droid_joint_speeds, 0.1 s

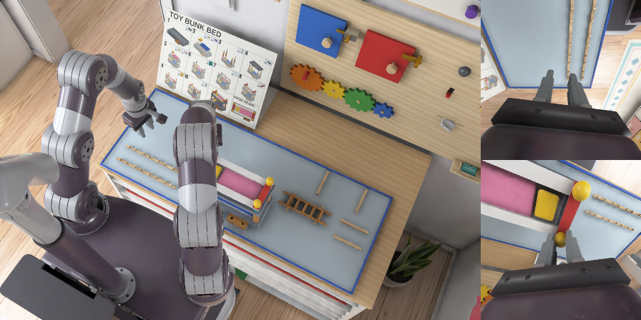R joints -31 24 31 87 0 38 0, 412 23 904, 0 1 -100, -50 86 1, 22. L joints 10 30 14 115 0 21 70, 399 249 869, 0 0 -100, -98 18 0, 30. Torso joints 685. Base. Camera -105 -379 2188, 38 21 -90, 47 -88 -1

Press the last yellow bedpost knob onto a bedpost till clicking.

[-0.01, 0.08, 0.02, -0.05, 0.00, -0.05, 0.01, 0.89, 0.00, 0.01, 0.00, -0.01, 0.00, 0.01, 0.00, 0.69, 0.000, 0.000, 0.000, 0.00]
